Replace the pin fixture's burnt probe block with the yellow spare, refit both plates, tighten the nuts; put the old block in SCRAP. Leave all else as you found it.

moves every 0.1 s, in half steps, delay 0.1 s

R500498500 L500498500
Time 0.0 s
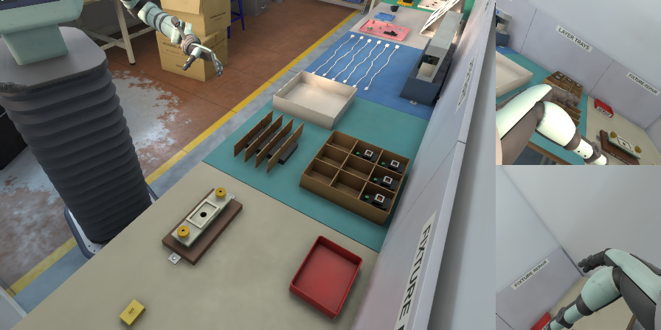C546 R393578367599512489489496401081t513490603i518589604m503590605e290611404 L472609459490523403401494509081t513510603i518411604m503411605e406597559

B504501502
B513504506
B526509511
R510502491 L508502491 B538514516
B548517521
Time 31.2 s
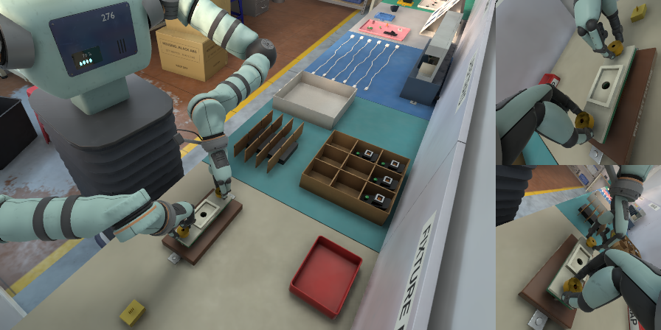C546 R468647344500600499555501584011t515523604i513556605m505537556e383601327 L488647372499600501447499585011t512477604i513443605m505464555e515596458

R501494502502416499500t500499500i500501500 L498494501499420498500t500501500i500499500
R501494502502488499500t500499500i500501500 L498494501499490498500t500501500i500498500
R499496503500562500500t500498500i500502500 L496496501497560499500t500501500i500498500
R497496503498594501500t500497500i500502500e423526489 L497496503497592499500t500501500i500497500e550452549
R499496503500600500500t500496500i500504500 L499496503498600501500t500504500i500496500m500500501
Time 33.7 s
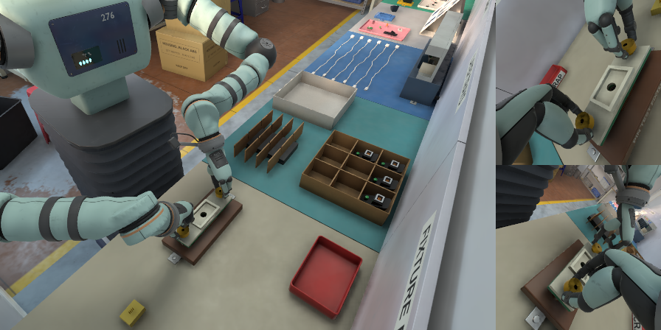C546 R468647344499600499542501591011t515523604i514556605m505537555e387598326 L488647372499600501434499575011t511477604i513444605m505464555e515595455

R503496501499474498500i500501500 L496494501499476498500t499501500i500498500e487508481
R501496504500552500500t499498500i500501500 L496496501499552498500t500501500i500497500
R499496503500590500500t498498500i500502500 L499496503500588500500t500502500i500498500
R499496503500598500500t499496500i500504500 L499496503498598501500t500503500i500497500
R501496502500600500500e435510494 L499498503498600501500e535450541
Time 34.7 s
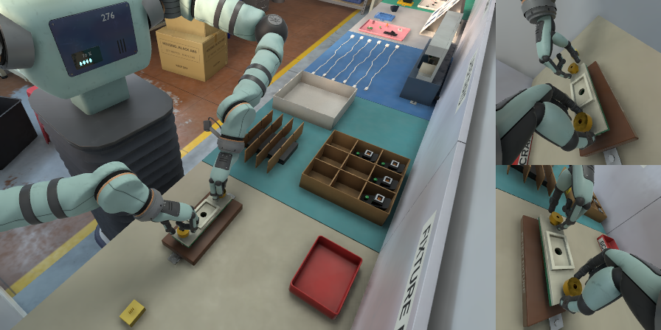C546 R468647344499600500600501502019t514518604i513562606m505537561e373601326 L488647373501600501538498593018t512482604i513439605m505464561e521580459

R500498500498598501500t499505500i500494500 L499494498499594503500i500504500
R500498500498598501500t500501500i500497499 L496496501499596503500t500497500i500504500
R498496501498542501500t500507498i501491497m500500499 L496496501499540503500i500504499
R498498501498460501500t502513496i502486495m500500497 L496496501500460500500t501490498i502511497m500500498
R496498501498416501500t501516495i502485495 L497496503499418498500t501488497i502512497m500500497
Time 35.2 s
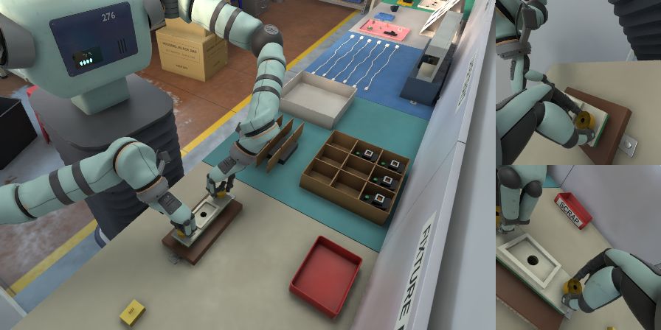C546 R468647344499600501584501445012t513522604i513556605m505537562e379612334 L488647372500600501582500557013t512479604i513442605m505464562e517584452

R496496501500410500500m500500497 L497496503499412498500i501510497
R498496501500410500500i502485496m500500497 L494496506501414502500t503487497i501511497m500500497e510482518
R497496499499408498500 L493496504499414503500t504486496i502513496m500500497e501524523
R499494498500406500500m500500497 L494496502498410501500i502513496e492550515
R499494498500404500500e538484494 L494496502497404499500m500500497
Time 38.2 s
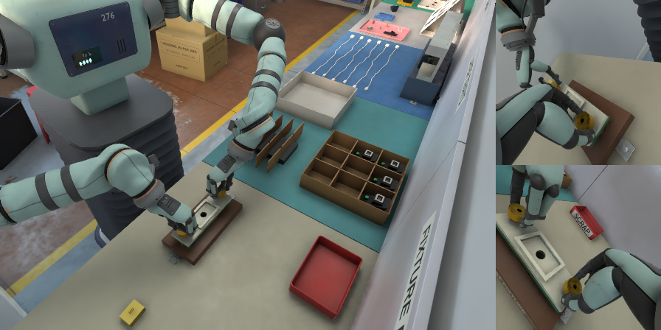C546 R468647344499600501588501452014t513521604i513558606m506537562e376605328 L488647372500600501581499558015t513480604i513440605m505464562e519581454

R498498501498476501500t501505499i501493499 L498496501500472500500t500497500
R496498501498422501500t501511497i501487497m500500497 L499496503501418497500t500496499i500504499
R496496501497410499500t501516495i502484495 L497496503499408498500t501490497i501512497m500500498
R498496501500412500500t500514496 L497496503498412501500t502485496i502516496m500500497
R500496500502414499500t500514496i503484495m500500497 L493498504499418503500e506498517
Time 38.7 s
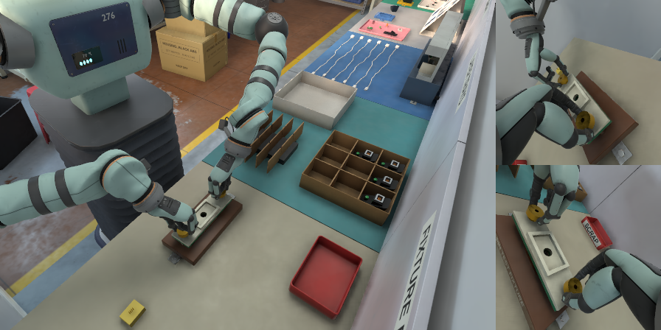C546 R468647344499600499599501487011t514523604i513556605m506537559e374602326 L488647372501600501552498585012t512478604i513443605m505464561e521578456

R499494498502416499500 L495496504499418503500t503485496m500500497e498540520
R498494501500412500500t500515496m500500497 L496496501500410500500m500500497
R500496500500404500500m500500497e540496502 L498496501499400498500i501514496
R500494500502400499500 L498496501499396498500m500500497
R498494501502396499500t499514496m500500498 L498496501499394498500i502513496
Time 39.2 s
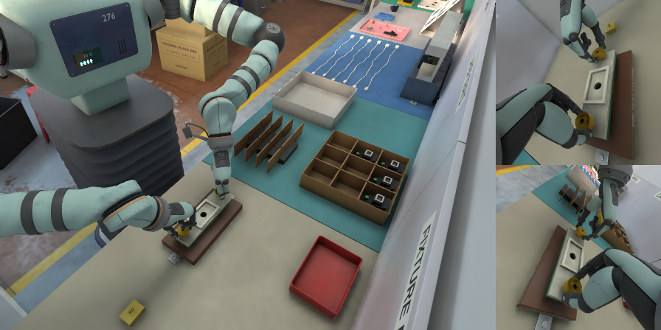C546 R468647344499600499576501565011t514523604i514556605m506537555e379594323 L488647372499600501470499595011t511477604i513444605m506464557e519585458

R500496500502396499500t500507498i501493498m500500499 L498496501499394498500t502493499i501506499m500500499
R500496500500398500500t500499500i500499500m500500501 L498498501499396498500t499500500i501500500m500500502
R501494502499450498500i500501500 L498496501501450497500t500501500i500499500m500500502
R501496502500532500500t500498500i500501500 L498496501501534497500t500501500i500498500e514486517
R499496503500584500500t500498500i500502500m500500501 L497498503501586497500t501501500i500497500
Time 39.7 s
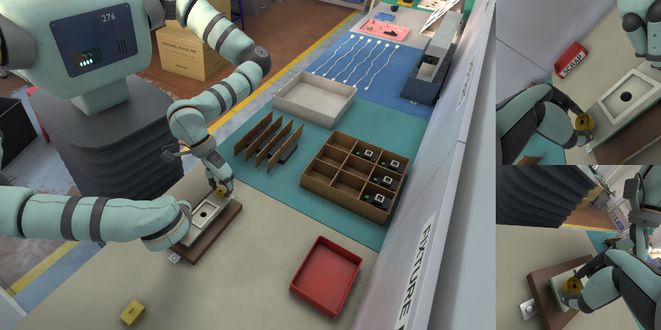C546 R468647343500600500519500598014t514521604i514558605m506537555e396593327 L488647372499600500417500555014t510479604i513443605m506464557e510596447

R497496503500600500500t500496500i500503500 L497496505500604500500t500502499i500496500
R499496503500604500500t500496500 L499496504500606500500i500498500
R501496502500604500500t500497500 L501498502500606500500t500503500i500499500e531444532
R501496502501596497500m500500502 L501498502501602502500t501502500m500500503
R499498503501588497500t499499500i499501500m500500504e474514504 L501496502499594503500t502502501i500499501m500500504e513430489
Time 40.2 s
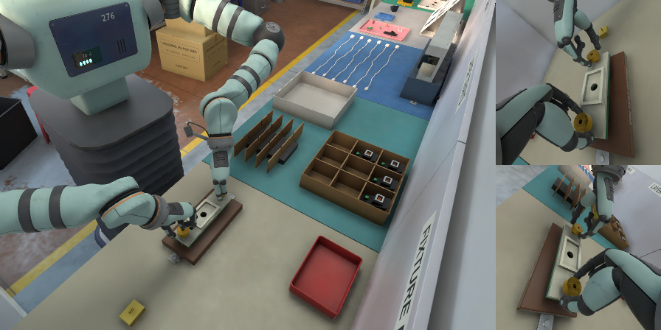C546 R468647343499600499590502543019t514517604i514561605m506537556e378593322 L488647372501600501497499600018t510482604i513439605m506464557e520585458

R499498503500584500500t499503500i499497500m500500506 L502494499499586503500t502497501i499502501m500500505
R499496503500582500500t499505500i499495500 L504494499500582500500t502495500i500504500e496492482
R499496503499582498500 L502496499498582501500t501495500i500506500
R501498502498586501500i500495500 L498496501499588503500t501499500i500503500
R500498500498594501500t499503501i500499500 L498496501499598503500t500496499i500506499m500499500
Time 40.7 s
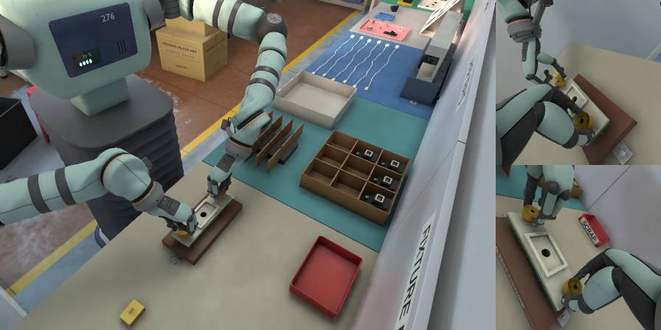C546 R468647344499600501594501466014t513521604i512558606m506537562e375600325 L488647372501600501570499571014t513479604i513442606m506464562e520578455

R500498500498548501500t500503500i501494499 L496496501498548501500t501490498i502512497m500500498
R498498501498468501500t501509498i502488497m500500498 L496496501500466500500t501484495i503517494m500500497
R496496501498420501500t501514496i502485496m500500497 L499496504501418497500t501487497i502513496
R496496501500412500500t500515495i502486495 L497496505499410498500t502486496i501514495m500500497
R497496499500416500500t500515496i502485495m500500497 L496496506498414501500t504486496i502515495m500500497
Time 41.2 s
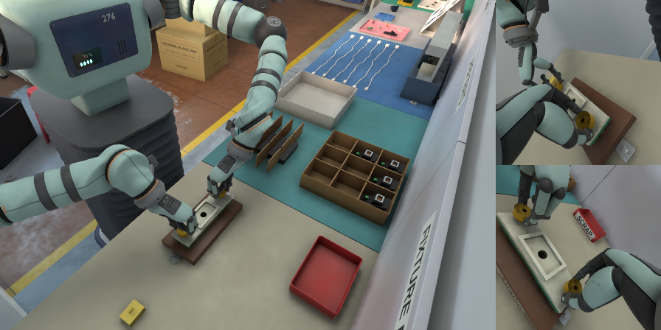C546 R468647344499600500596501472011t514522604i513556605m506537560e377601326 L488647372501600501565499576011t511477604i513444605m506464559e520580454

R497496499500418500500t499514496 L495496504499418503500e506498517
R499496498501420497500m500500497 L495496504499420503500m500500497
R499496498502416499500 L495496504498414501500
R499494496500406500500 L492496502498404501500
R499494498500400500500m500500498 L494496500498396501500t505487496m500500498
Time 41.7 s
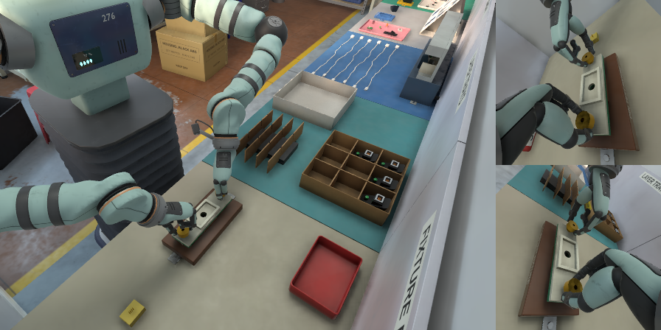C546 R468647344499600499588501548011t515523604i513556605m506537557e377591321 L489647372500600501491499600011t511477604i514443605m506464555e521581459

R501496497501398497500 L496496499497394499500
R501496497501396497500t499507498i501492498m500500499 L496496499499394498500t502493498i500508498m500500499
R502494499502396499500t499500500i500500501m500500501 L496496499499394498500t500499500i500499500m500500501
Rt500499500i500501500 L495494497497442499500t499500500i500498500
R503496501500524500500t499498500i500501500 L496496499497526499500t500501500i500498500e510488511
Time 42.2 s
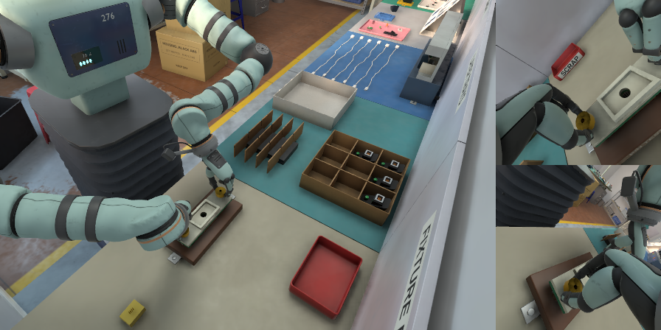C546 R468647343500600500515500599013t516522604i513557606m506537556e395591326 L488647372499600501414499552013t510479604i513443605m506464554e511595447

R501496502498580501500t499498500i500501499 L496496501497582499500t501501500i500498500
R499494503499600498500t499497500i500501500 L496494501498602501500t501502500i500497500
R499496503499602498500t500496500i500503500 L496494501498606501500t501502500
R499496503501602497500i500503500m500500501 L499496503498606501500t501503500m500500503
R499498503501596497500t499498500m500500503 L501496502498600501500t502503500i500499500m500500505e523436513
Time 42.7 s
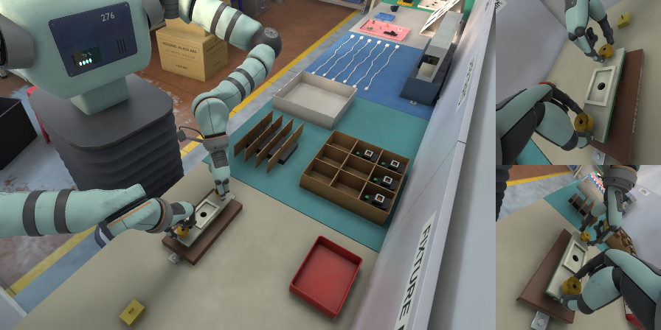C546 R468647343499600498580502561018t515518604i513561606m506537556e381590322 L488647372500600501476499597017t511481604i513439605m506464555e518588457

R499496503502586499500m500500504e477510501 L498494501499592503500i499499500m500500505
R499496503502580499500t498502500i500497500m499500505 L500494500499584503500t501498500i499501500m500500505
R500498500500580500500t498505500i499495500 L502494499498578501500t501496500i500504500e498480482
R500496500497580499500 L502494499498578501500i500504500
R501496502498584501500t500504500i500495500m500500501 L498496501499584503500t500496500i500504500
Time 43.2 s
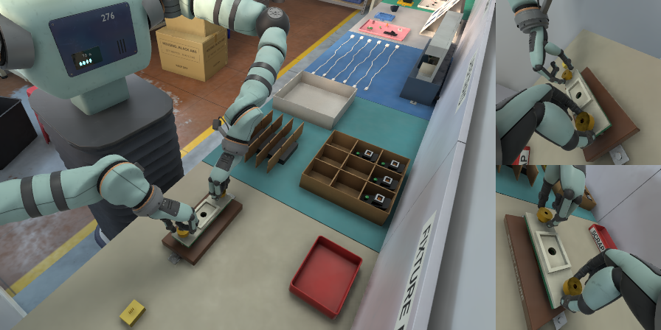C546 R468647344499600500599501485016t513520604i513559606m505537562e375594322 L488647372501600501554498584016t512481604i513440605m506464562e521575456

R501498502500592500500t500501500i500497500 L496496501499594503500i500501500
R498498501500568500500t501506499i501491498m500500499 L497496503499570503500t500497500i500499500
R498498501498492501500t501512497i502486496m500500497 L497496503500492500500t500500501i500502500
R498498501498430501500t501515496i502484495 L498496501501428497500t501494499i501508499m500500499
R496496501497412499500m500500497 L497496503499410498500t501488497i502514497m500500497
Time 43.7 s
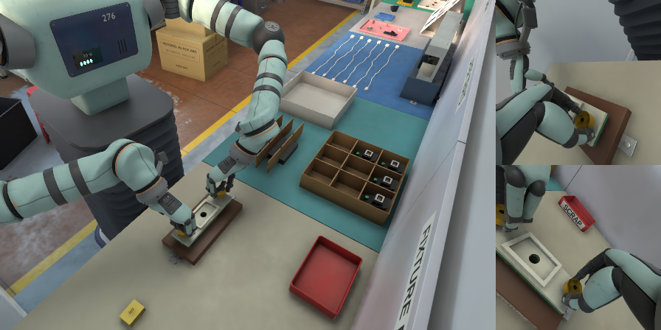C546 R468647344499600500588501452012t513522604i513556605m505537560e380601327 L488647372500600501580499560014t513479604i513441605m506464562e518582451

R496496501500414500500t500516495i502484495m500500497 L497496503498414501500t501485495i502516495
R498496501500416500500 L495496504499418503500t502484495i502517495m500500497e508494518
R500496500502416499500t500514496m500500497 L495496504501418502500m500500497e499552530
R500496500502414499500 L497496503500412500500
R499496498499408498500 L497496503497404499500t505484496m500500497
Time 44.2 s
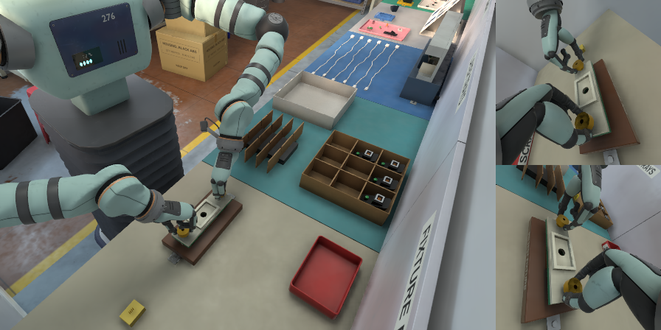C546 R468647344499600499596501530011t513523604i512556605m505537556e376590321 L488647372499600502513498599011t510477604i513443605m506464558e521579459

R499496498499400498500t500515496m500500498 L496496501497398499500t505485496
R500496500502396499500 L498496501499394498500
R500496500502396499500t500509498i502490498 L498496501501394497500t502491498i501510498
R500496500502396499500t500502500i500498500m500500501 L497496499501394497500t499498500i500502500m500500501
R500496500500414500500t500499500i500501500 L498496501499412498500t499500500i500499500
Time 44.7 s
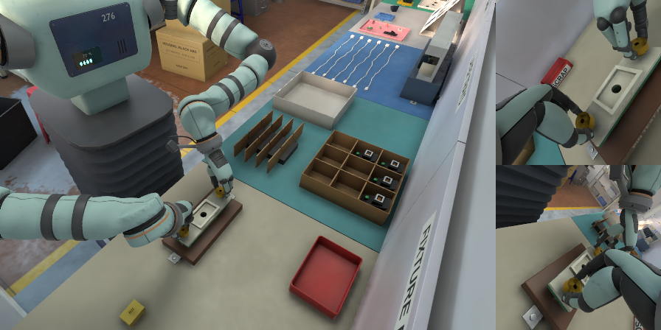C546 R468647343500600499533501594011t514523604i512556605m505537554e389590323 L488647372499600500425499566012t511478604i513443605m506464556e514594452

R501496502500452500500t500498500i500501500 L498496501499452498500t500501500i500498500
Rt499498500i500501500 L498496501501486497500i500497500
Rt499497500i500502500 Lt501501500i500497500
Rt499495500i500505500m500500502 Lt502504500i500496500m500500502
Rt499496500 Lt503505500m500500504
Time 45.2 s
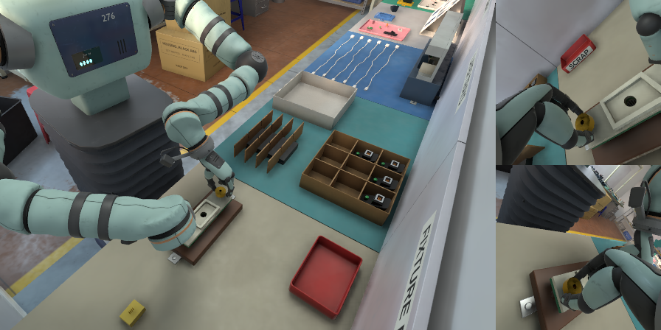C546 R468647343500600500503500600016t514520605i512559606m505537555e400589327 L488646372500600500409500541016t510480604i513440606m506464557e508599445

Ri500502500m500500505 L499498503t503504500m500500504
Rm500500505 Lt502501500m499500504e501494497
R499496503500512500500 L499498503500512500500
R499496503500546500500 L499496503500546500500
R498498501500578500500m500500502 L499496503500580500500
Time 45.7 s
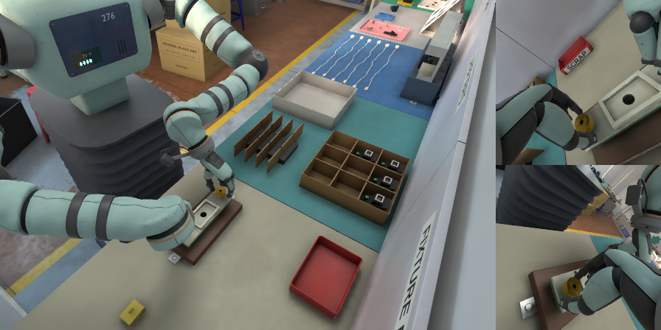C546 R468647343500600500511500599021t513516605i512563606m505537561e399589327 L488647372500600500412500548021t513484605i513437606m505464562e508598445

R499498503500592500500 L499496503500594500500e546462557
R499496503499596498500m500500501 L499496503498598501500
R499496503499596498500 L499496503499598503500
R499498503500594500500 L499496503499596503500
R499498503502592499500 L501496502500598500500
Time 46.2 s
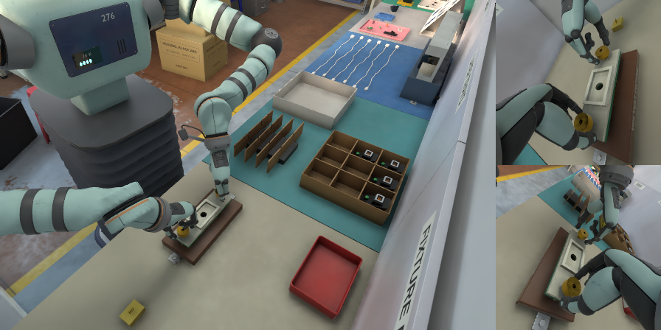C546 R468647343499600499583502556021t513516605i512563606m505536562e381588321 L488647372500600501481499598021t513484605i513437606m505464562e518589458

R499498503501592497500t500504500i501494500 L501496502500596500500t500496500i500505500
R499498503499590498500t500505500i501493500 L502494499499590503500t500495500i500506500
R500496500499588498500i500493500 L504494499499588503500t500495500i500506500
R500496500500590500500t500504500i500498499 L499494498499590503500t500495500i500505500
R500496500498580501500t500501500i500496499 L498494501499580503500t500499500i500504499
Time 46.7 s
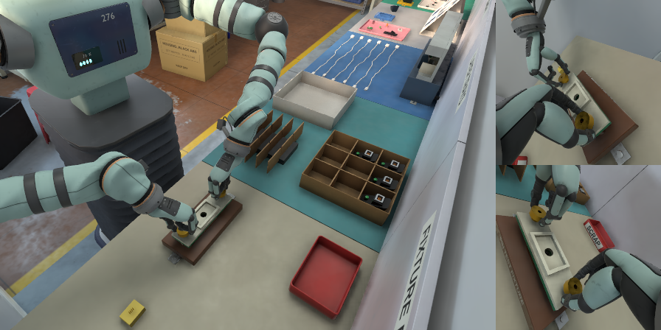C546 R468647344499600500597501475014t513521605i513558606m505536562e376592322 L488647372501600501563499578014t513479605i513441606m505464562e521578456

R500496500498512501500t500507498i501490497m500500499 L499496503498512501500t500494499i501508498m500500499
R498498501498440501500t501513497i502485496m500500497 L499498503499438498500t501488497i502514496m500500497
R496498501498412501500t501517495i502484495 L497496503499412498500t501485495i502516495
R496496501500412500500i503484495m500500497 L495496504499414503500m501500497e509480516
R498496501500412500500i503483495m500500497 L495498504499412503500t502485496i502517495m501500497e499532521
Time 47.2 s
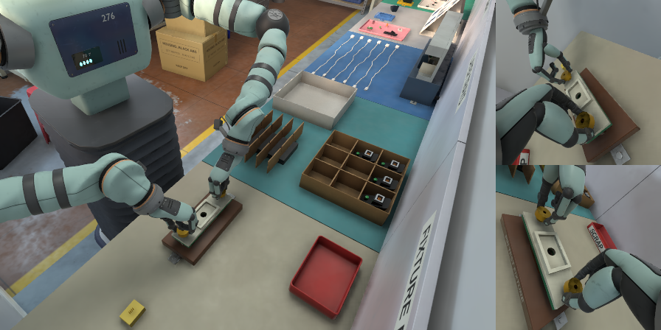C546 R468647344499600499600501498011t514523604i512556605m505537560e376591321 L488647372501600501543499590011t512477604i513444605m505464559e521576456

R499496498500404500500t500514496 L495496504500404500500t503485496
R499496498502400499500m500500497 L497494503497396499500m500500497
R500496500502398499500 L498496501497392499500
R500496500502396499500t500507498i501491498m500500499 L498496501497394499500t502493499i501509498m500500499
R500496500502394499500t499500500i499500500m500500501 L496496501499394498500t499500500i499500500m500500501e460544442
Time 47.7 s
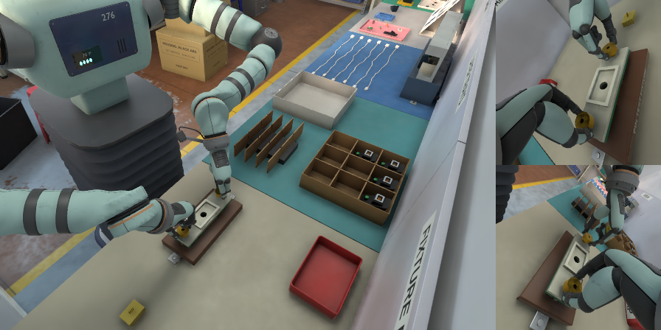C546 R468647344499600499563501577011t514523604i514556605m505537556e383586321 L488647372499600501453499589011t512477604i513444606m506464556e518588457

R501496502500442500500t500499500i500501500m500500502 L496496501499440498500t499501500i500499500m500500502
R501496502500526500500t499498500i500501500 L498496501497526499500t499501500i500498500
R499496503498582501500t499498500i500502500 L496496501497584499500t500502500i500498500
R497496503498600501500t499497500i500502500 L497496503499602498500t500502500i500497500
R497498503500602500500t499496500i500504499m500500502 L499496503500604500500t501505500i500496500m500500502e530444532
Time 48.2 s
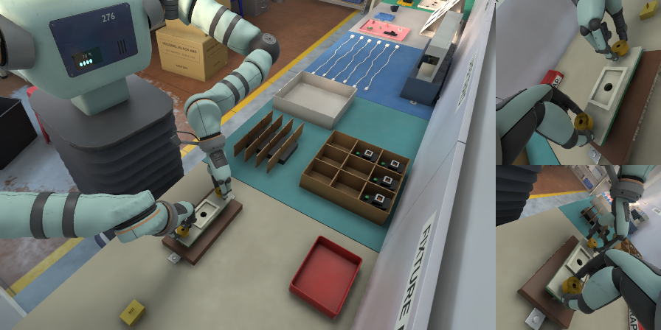C546 R468647343499600499566502575016t514520604i513559606m505537558e386587321 L488647372500600501457500590015t511480604i513441606m506464557e516591455

R499498503502600499500i500504499m500500503 L499496503499604503500i500496500m500500503
R499496503502594499500t499505500i499495500m500500504e479504499 L500496500499600503500t502498500i500503499m500500505e516424491
R499496503499588498500i500493499 L502494499499590503500t502492499i501509499m500499503
R501496502499586498500t500502500i499500500 L503492497498584501500t501497500i500503500e496488480
R500496500499592498500t500503500i500499500 L501494497498590501500t500498500
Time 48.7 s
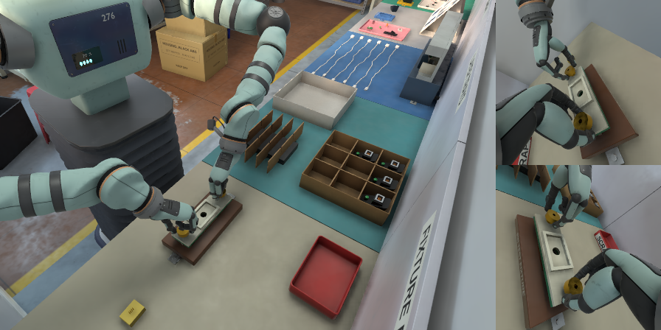C546 R468647344499600500600501496014t513521604i513559605m505536562e377585320 L488647372501600501545499589014t513479604i513441605m506464562e521574456

R500496500499590498500t501505499i501493499 L498496501499592503500t500495499i500505499
R501496502497526499500t501512497i502486497m500500498 L497496503499526503500t501487497i502513496m500500497
R501498502498448501500t501516495i502483495m500500497 L499496503500444500500t501483495i502517495
R498498501498416501500t502513496i502488496 L499496503499414498500
R498496501500414500500t501515496i502487496m500500497 L495496504498416501500m500500497e511474513
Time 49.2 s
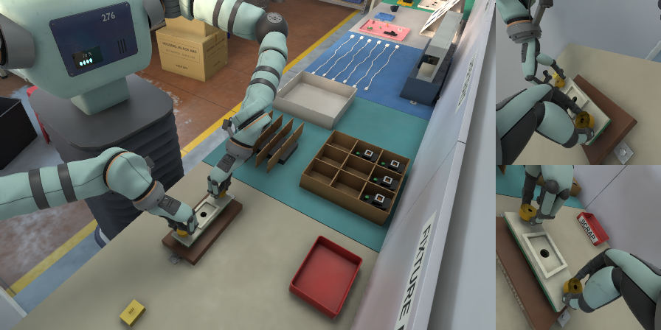C546 R468647344499600500598501479011t513523604i513556605m506537560e378590322 L488647372501600501558498581011t513477604i513444605m506463559e520578455

R498498501500416500500i503486496m500500497 L493496504499418503500t502485496e502538527
R500496500500410500500i502485496 L496496501501410502500m500500497e491572524
R502496499500404500500m500500497 L499496503498400501500t505485496m500500497
R500496500500400500500 L499496503497396499500
R499496503502398499500t499510498i501491498m500500499 L498496501499394498500t503490498i502510498m500500499
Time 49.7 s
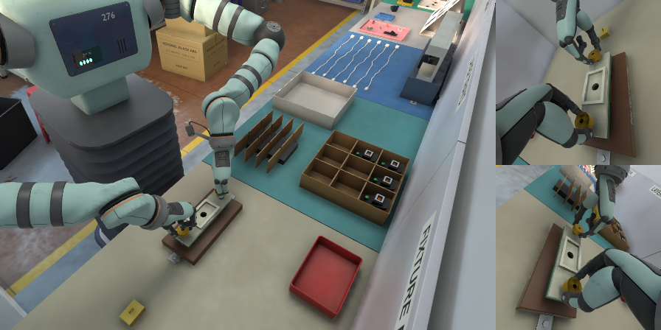C546 R468647343499600498580502560011t514523604i513556605m506537556e381581319 L488647372499600501477499597011t511477604i513444605m506463555e520585459

R501496502502396499500t500502499i501498499m500500501 L498496501499394498500t500498499i501503499m500500501e462544441
R501496502502408499500t500499500i500501500 L498496501499408498500t499501500i500499500m500500502
R501496502500448500500t500499500i500501500 L497496503501448497500t499501500
R499496504t500498500i500502500m500500501 L497496503t499501500i499498500
R497496505499496503500t500498500i501502500 Lt500502500i500497500
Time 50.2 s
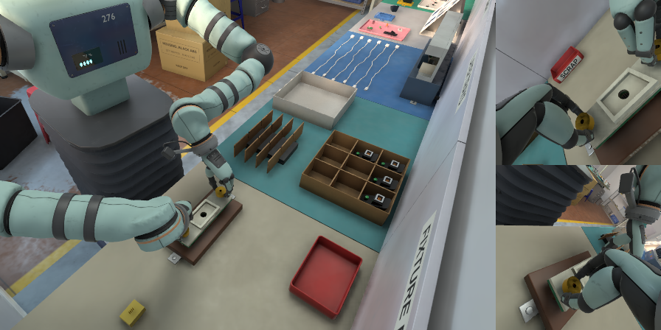C546 R468647343501600500521500598014t514521604i513558605m506537556e395586324 L488646372500600500418500558014t511479604i513442605m506463557e512595448

Rt500496500i501504500 Lt500504500i500496500
R499496503500500500500t500496500i500502500m500500501 L499498503500500500500
Rt499497500i499502500m500500503 Lt501503500m500500503
R498498501500522500500t499498500m500500504 L499498503500522500500m500500504
R498498501500562500500m500500504 L499498503500562500500t502501500m499500504
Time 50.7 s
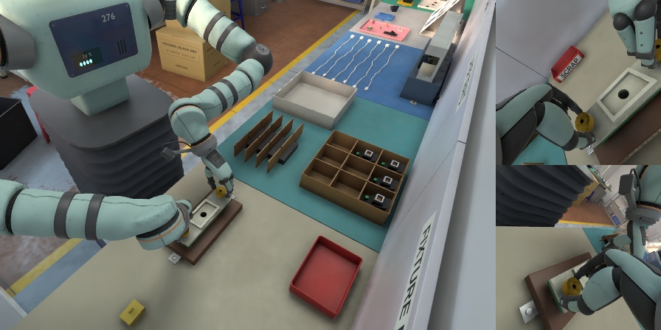C546 R468647344500600500523500597019t514517604i513562605m506536558e396586324 L488646372500600500419500559020t511483604i513438605m506463558e511595448

R499496503500590500500 L499496503500590500500m499500503e538462551
R499496503500598500500 L497496503500598500500
R499498503500598500500m500500501 L499496503498598501500
R499498503500594500500 L501496502499598503500m500500501
R497498505502590499500 L501496502501594502500
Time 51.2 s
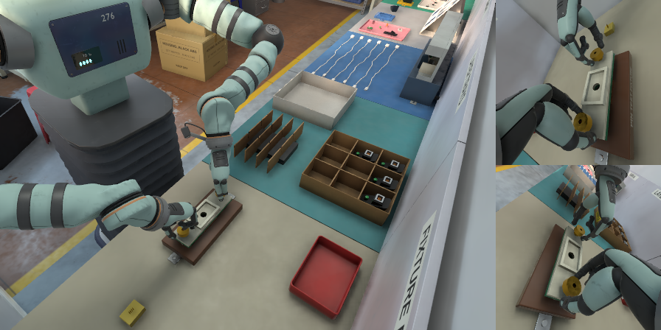C546 R468647343499600499588502548020t513517604i513562605m506536562e381581319 L487647373501600501490499599021t513483604i513438605m505463562e519587459

R499498504502588499500 L502496499499590503500
R499496503499588498500 L504496499498588501500
R500496500497592499500 L503494497498590501500
R500496500497598499500t500503500i500497500 L497494499501596502500t500497500i500503500
R500498500498600501500t500505500i500496500 L496496501499600503500t500495500i500504500
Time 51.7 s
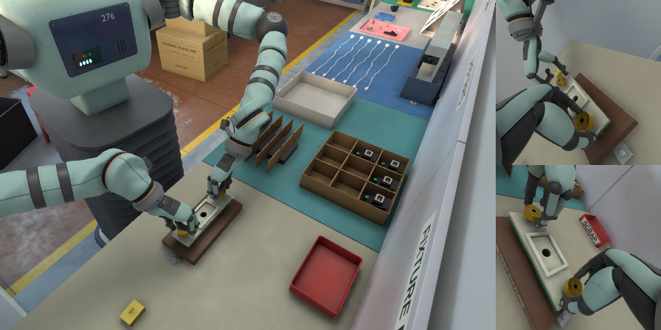C546 R468647344499600501594501466020t513516604i513562605m506536562e379586320 L488647372501600501569499572021t513483604i513438605m505463562e521578455

R500498500498590501500i500496500 L497496503499590503500i500504500
R500496500498554501500t499504500i500496500 L498496501498554501500t500496500i500504500
R498496501498508501500t499502500i500499500 L496496501500508500500t500496500i500505500
R496496501498452501500t500505499i501495499m500500499 L497496503501452497500t500495499i500506499m500500499
R497496503498412501500t501508498i501492498m500500497 L499496503501410497500t501489497i501511497m500500497e529470551
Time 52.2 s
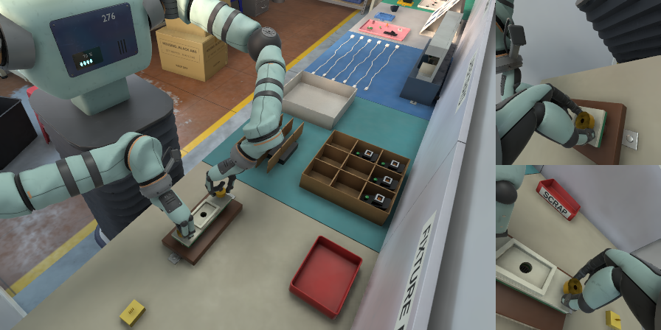C546 R468647344499600501571501429014t513521605i513559605m506536562e387594325 L488647372500600500593500536013t513479605i513443606m505463562e515584447

R498494501500404500500t501509498i501490498 L499494503500404500500t501485495i502515495
R498494501500408500500t501510497i501489497m500500497 L499494503498410501500m500500497
R498496501502414499500t501512496i502487496m500500497 L497496503498416501500t501484495i502515495m500500497e512460511
R498496501502418499500t501513496i502486496e510438484 L495496504501422502500e504514520
R499496498500420500500m500500497 L494496502501420502500t501485496m500500497e496564527
